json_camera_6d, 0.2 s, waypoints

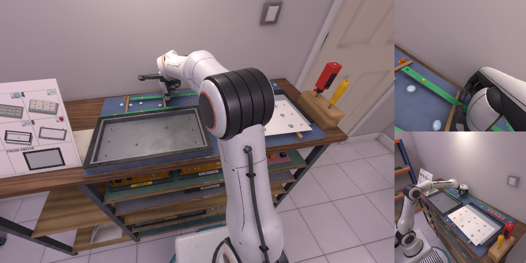R -158 -180 898, -8 61 79, -19 -79 59, 2, tips 24 49 155, 26 82 157, 9 62 94, -14 58 84, -30 58 76. Base. Head -11 46. Camera 538, 0 -70 -72
{"arm": {"position": [-0.158, -0.180, 0.898], "rotation": [-0.980, 0.102, -0.172, -0.185, -0.786, 0.590], "gripper": 0.002, "thumb": [0.024, 0.049, 0.155], "index": [0.026, 0.082, 0.157], "middle": [0.009, 0.062, 0.094], "ring": [-0.014, 0.058, 0.084], "little": [-0.030, 0.058, 0.076]}, "base": [0.000, 0.000, 0.000], "head": [-0.200, 0.801]}

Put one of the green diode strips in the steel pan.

{"arm": {"position": [-0.158, -0.182, 0.895], "rotation": [-0.980, 0.102, -0.173, -0.185, -0.786, 0.590], "gripper": 0.001, "thumb": [0.025, 0.058, 0.151], "index": [0.028, 0.074, 0.153], "middle": [0.009, 0.063, 0.090], "ring": [-0.015, 0.059, 0.080], "little": [-0.030, 0.059, 0.073]}, "base": [0.000, 0.000, 0.000], "head": [-0.199, 0.800]}
